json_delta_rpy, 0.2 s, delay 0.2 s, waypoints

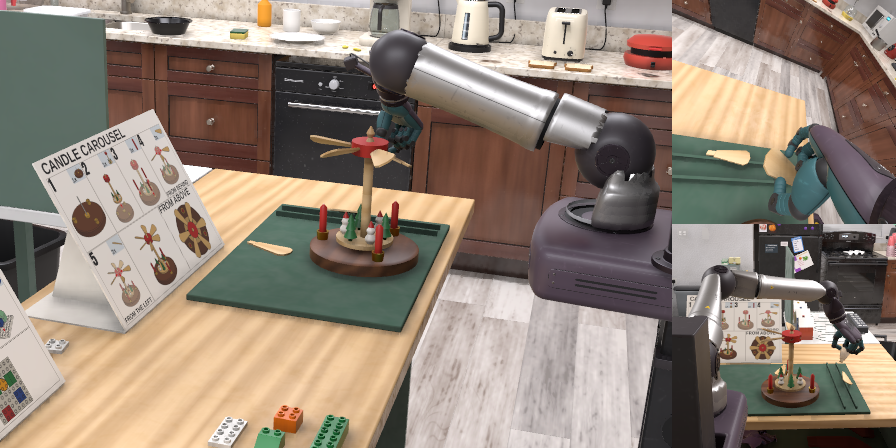R 536 -398 165, 18 15 -97, -27 -94 -19, 18, tips 17 23 107, 18 69 108, 7 45 63, -11 43 56, -22 42 51. Base. Camera -16 1450 689, 31 -89 -33, -94 -35 4

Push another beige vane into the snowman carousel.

{"arm": {"position": {"x": 26.1, "y": 29.9, "z": 48.7}, "rotation": {"roll": 3.2, "pitch": -2.3, "yaw": -15.6}, "grip": 0.04, "thumb": {"thumb_x": 0.7, "thumb_y": 9.2, "thumb_z": -3.5}, "index": {"index_x": 1.6, "index_y": -10.9, "index_z": -4.4}, "middle": {"middle_x": 0.0, "middle_y": 0.1, "middle_z": 0.0}, "ring": {"ring_x": 0.7, "ring_y": -0.4, "ring_z": 0.4}, "little": {"little_x": 0.7, "little_y": -1.0, "little_z": 0.6}}, "base": {"forward": -0.4, "left": -0.1, "turn_left": 0.0}}
